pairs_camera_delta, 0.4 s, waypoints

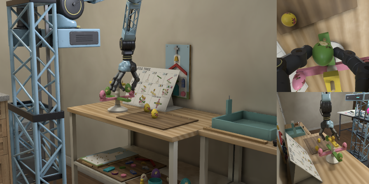R -67 -28 2354, 1 99 17, -94 7 -34, 38, tips 0 -32 176, 30 101 173, 0 29 178, -30 101 173. Camera 527, -1 -99 -16

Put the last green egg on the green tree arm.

position x=-4 y=+4 z=+4 rotation rx=+0.4 ry=-0.1 rz=+0.0 grip=-15 thumb thumb_x=+0 thumb_y=+4 thumb_z=-1 index index_x=+0 index_y=-1 index_z=+1 middle middle_x=+0 middle_y=-8 middle_z=-2 ring ring_x=+0 ring_y=-2 ring_z=+1
